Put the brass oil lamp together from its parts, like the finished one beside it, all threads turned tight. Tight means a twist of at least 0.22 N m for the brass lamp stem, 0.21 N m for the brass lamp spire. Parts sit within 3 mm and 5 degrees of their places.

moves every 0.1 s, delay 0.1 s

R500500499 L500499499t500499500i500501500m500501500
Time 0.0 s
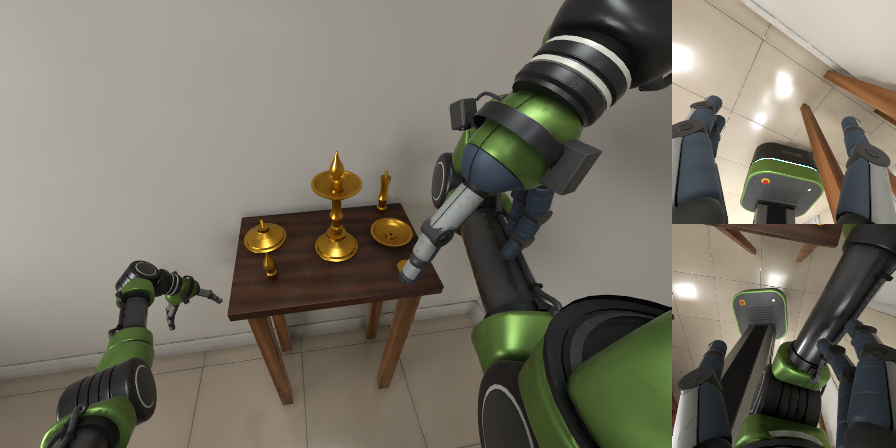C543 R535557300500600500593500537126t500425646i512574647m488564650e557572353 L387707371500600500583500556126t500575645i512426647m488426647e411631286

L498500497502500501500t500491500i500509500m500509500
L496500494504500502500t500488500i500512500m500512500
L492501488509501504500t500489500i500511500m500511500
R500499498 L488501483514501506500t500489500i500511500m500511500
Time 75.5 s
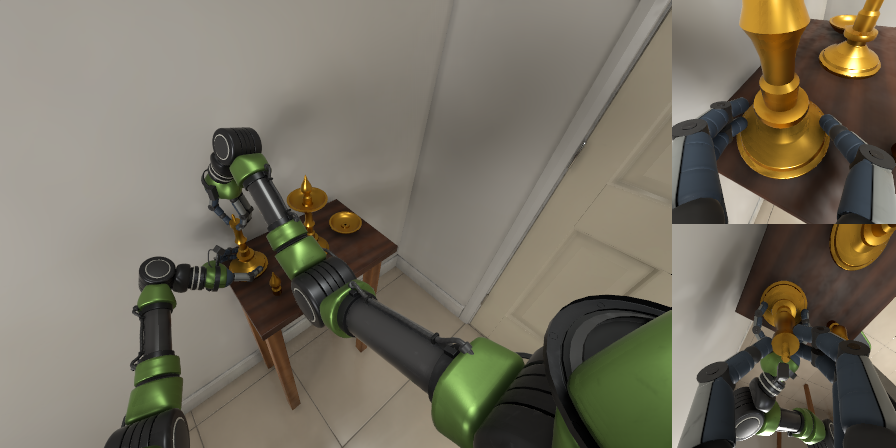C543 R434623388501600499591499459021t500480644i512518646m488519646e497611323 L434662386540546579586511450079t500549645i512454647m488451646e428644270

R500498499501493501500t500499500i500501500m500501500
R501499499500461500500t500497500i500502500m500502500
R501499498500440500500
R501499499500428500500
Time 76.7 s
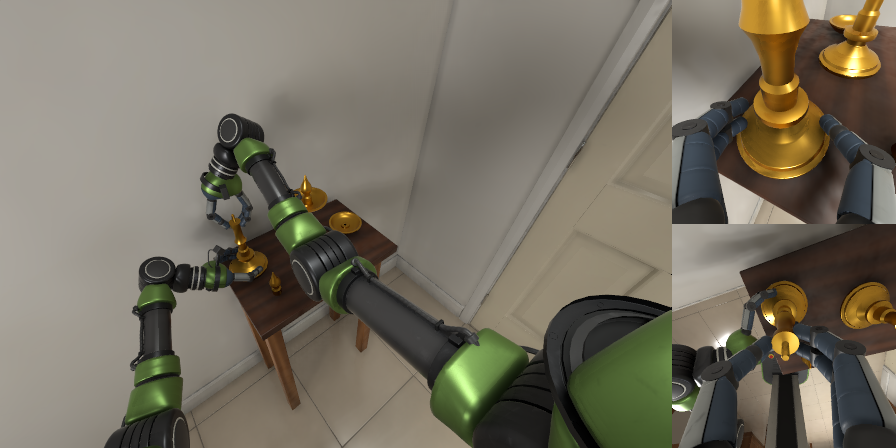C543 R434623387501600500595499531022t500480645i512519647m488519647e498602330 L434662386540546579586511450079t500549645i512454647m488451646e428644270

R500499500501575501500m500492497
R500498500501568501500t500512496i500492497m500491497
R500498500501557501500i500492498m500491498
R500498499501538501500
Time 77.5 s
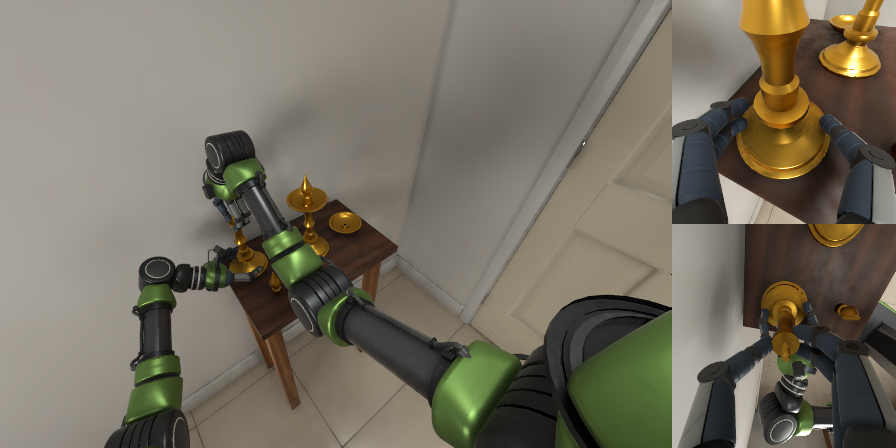C543 R434623388500600500582500442021t500481644i512518646m488518646e497613322 L434662386540546579586511450079t500549645i512454647m488451646e428644270

hold
R500499499500486500500t500508498i500493498m500493498
R500499499500471500500t500503499i500498499m500497499
R501499499500452500500t500499500i500501500m500501500
R501499498500438500500t500498500i500502500m500502500
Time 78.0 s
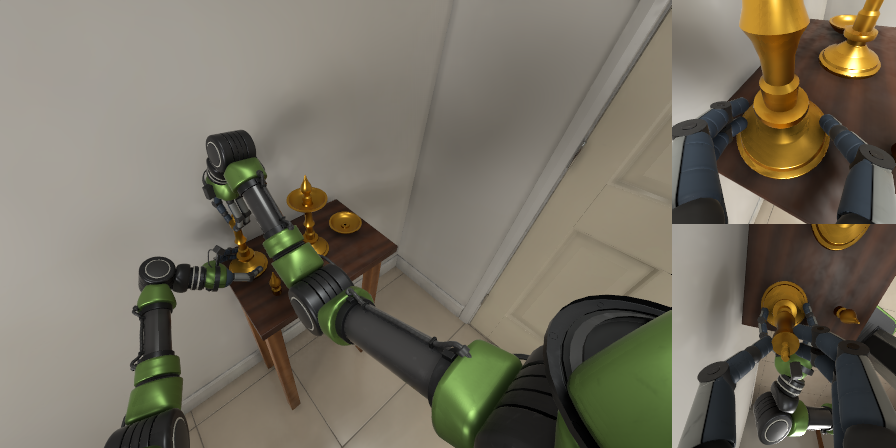C543 R434623388500600500590500456022t500480645i512519646m488519647e497611324 L434662386540546579586511450079t500549645i512454647m488451646e428644270

R501499499500428500500t500497500i500503500m500503500
R501499499500425501500i500502500
R501499500499431502500m500502500
R500499499499445502500t500503501i500496500m500495500
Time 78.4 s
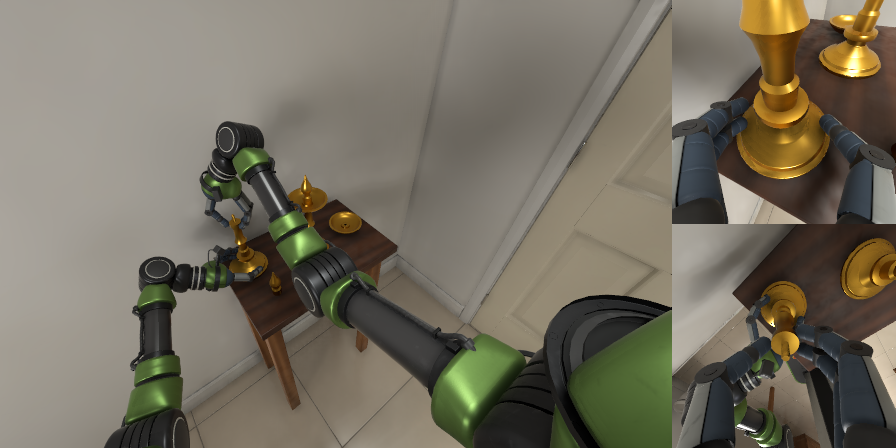C543 R434623388502600501596498528028t500477645i512522647m488521647e498601330 L434662386540546579586511450079t500549645i512454647m488451646e428644270

R500498499499475501500t500510501i500489500m500489500
R500499499500508501500t500511501i500489500m500493500
R501499499500539500500t500501499i500499499m500498499
R501501499500560500500t500505496i500496497m500494497
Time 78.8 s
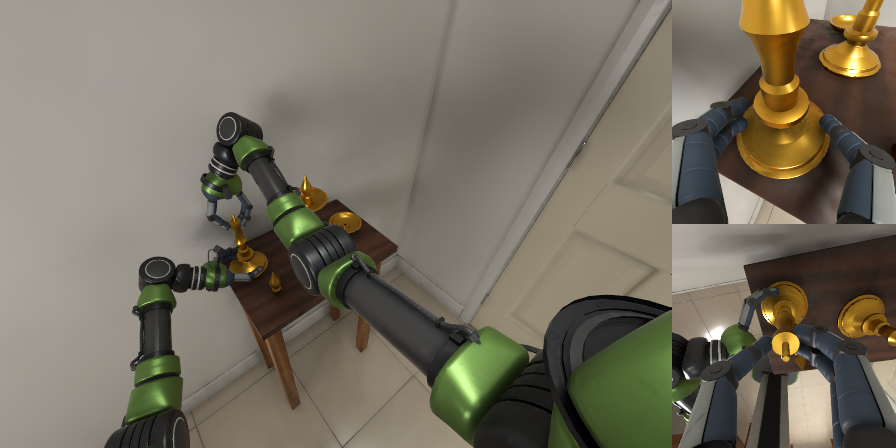C543 R434623387500600500586500551021t500480647i512518648m488519648e498599331 L434662385540546579586511450079t500549645i512454647m488451646e428644270

R501501500500572500500t500510494i500493496m500490495
R500500500500575501500t500509495i500494497m500493496
R500499499501569501500t500510496m500493497
R500498499501555501500t500508497i500495498m500494498
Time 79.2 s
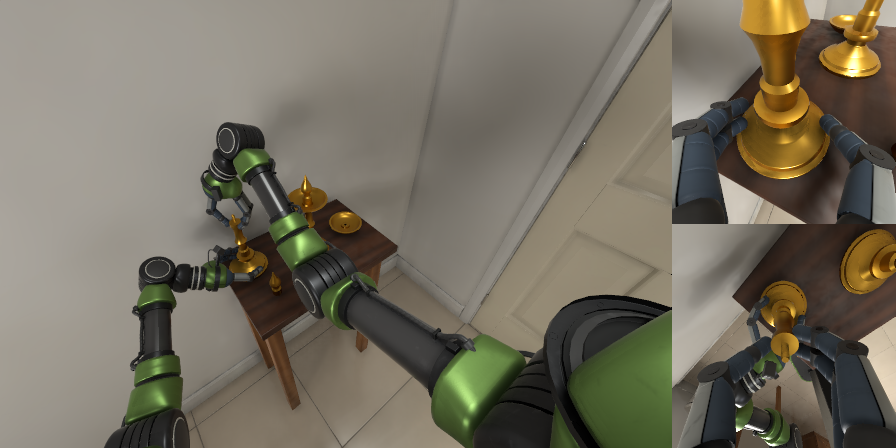C543 R434623388501600499598499482021t500480644i512518646m488518646e498610325 L434662385540546579586511450079t500549645i512454647m488451646e428644270

R500498499501525501500t500502500i500498500m500498500
R500498499501493501500t500499500i500501500m500500501
R500498499501461500500t500498500i500502500m500502500
R500499499500440500500t500497500i500503500m500503500
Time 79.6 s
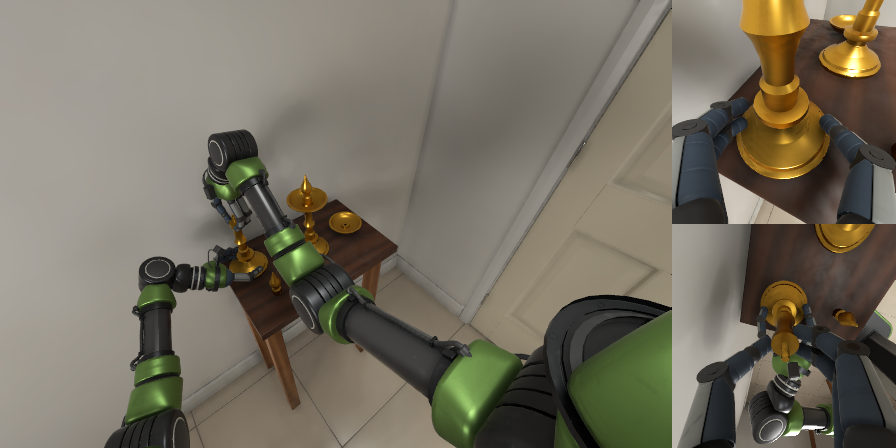C543 R434623387500600500590500457023t500479645i512520646m488519647e498611324 L434662385540546579586511450079t500549645i512454647m488451646e428644270

R501499499500428500500t500497500
R501499499500425501500
R501498499500432502500t500499500i500502500m500502500
R500498498499445502500t500503501i500496500m500495500
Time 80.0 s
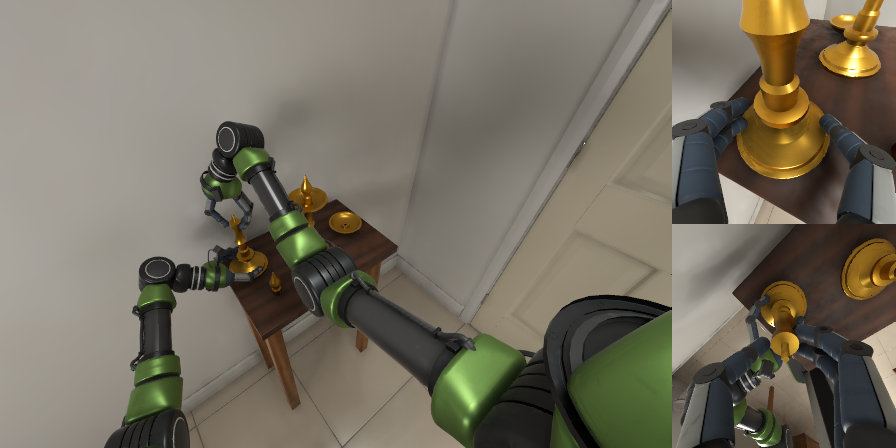C543 R434623387501600500596498528029t500476645i512522646m488522647e498601330 L434662386540546579586511450079t500549645i512454647m488451646e428644270

R500498499499476501500t500510501i500489500m500489500
R500499499500508501500t500511500
R500500500500539500500t500500499i500500499m500499499
R500501500500560500500t500504497i500497497m500496497
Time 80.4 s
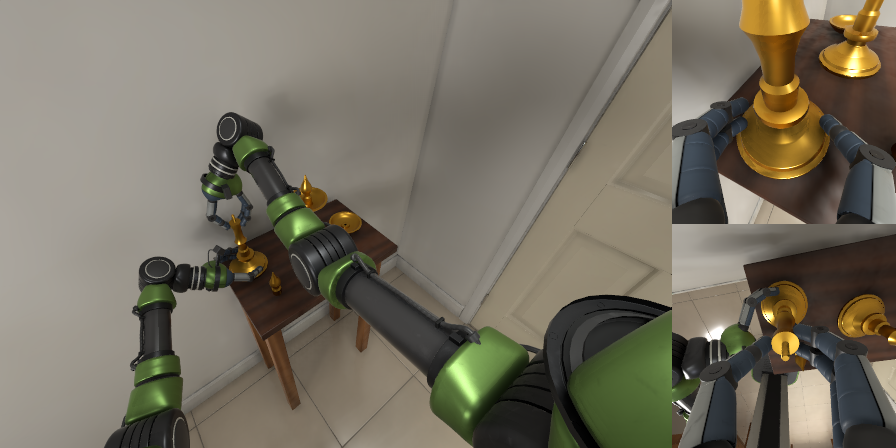C543 R434623387500600500586500551021t500480647i512518648m488518648e498599331 L434662385540546579586511450079t500549645i512454647m488451646e428644270

R500501500500572500500t500509495i500493496m500492495
R500499500500575501500t500511495i500492497m500490496
R500499499501568501500t500512496i500492498m500490497
R500498499501557502500
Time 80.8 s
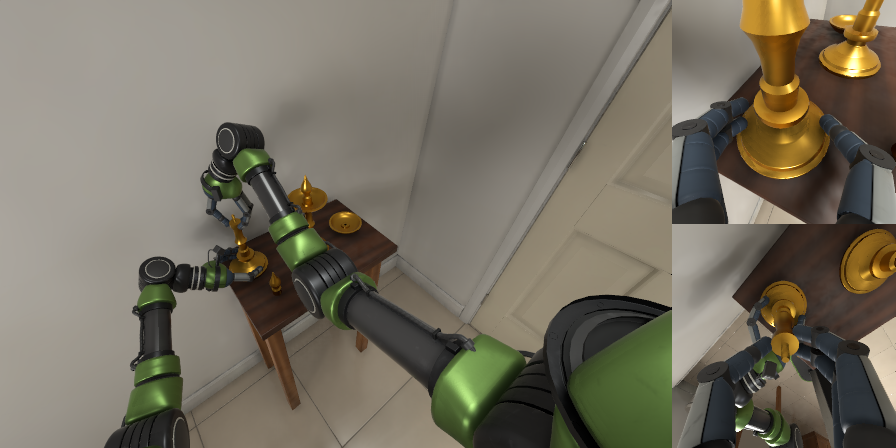C543 R434623388501600499598499481021t500480644i512518646m488518646e498610325 L434662386540546579586511450079t500549645i512454647m488451646e428644270

R500498499501538501500
R500498499501521501500
hold
hold
